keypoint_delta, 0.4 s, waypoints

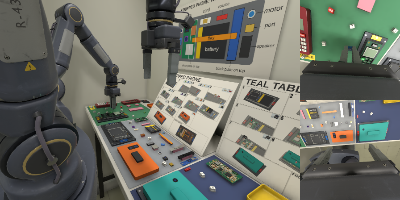R 23 53 413, 0 100 0, 50 0 -87, 110. L -222 304 898, 0 100 0, 67 0 -75, 12. Base. Camera 348, 1 28 96, 100 -3 0

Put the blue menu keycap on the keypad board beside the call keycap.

R500500499500500501500500501 L511487429492500501507500500 B500500500
